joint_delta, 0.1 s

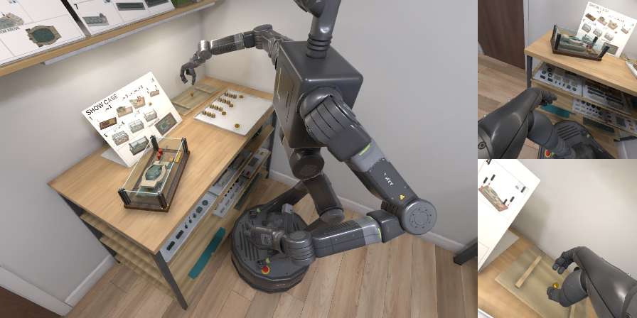R joints 17 84 -29 85 59 -44 42, 439 -627 165, 5 -2 -100, 86 -51 6, 34, tips 15 23 125, 24 72 125, 6 71 125, -10 41 66, -21 39 59. L joints -50 27 27 123 86 -63 -6, 153 257 55, -21 -72 -66, -97 9 21, 96, tips 15 12 123, 21 -106 124, 4 -106 125, -13 -107 122, -28 -104 102. Torso joints 396. Base. Camera 286 685 804, -8 -71 -70, -99 10 1

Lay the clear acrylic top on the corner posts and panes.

R546447511375516488409499t500500500i500500500m500500500r500500500l500500500 B500500500
